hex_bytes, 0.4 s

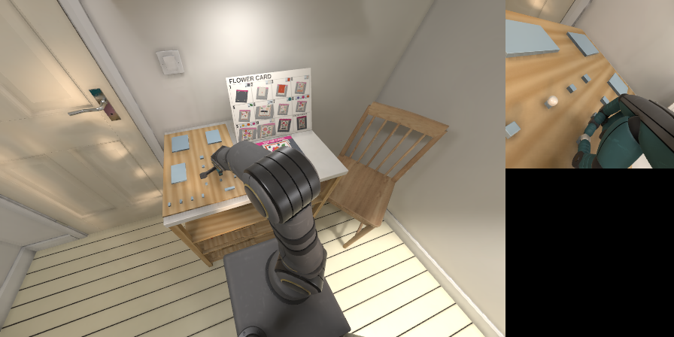R -145 563 461, -2 100 4, -39 -5 92, 2, tips 15 26 90, 16 45 92, 5 37 55. Base. Head -18 50. Camera 578, 0 77 64, 100 0 0

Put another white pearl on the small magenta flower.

7F98027B6800800800FFF800800800800800800800800800800800800800800
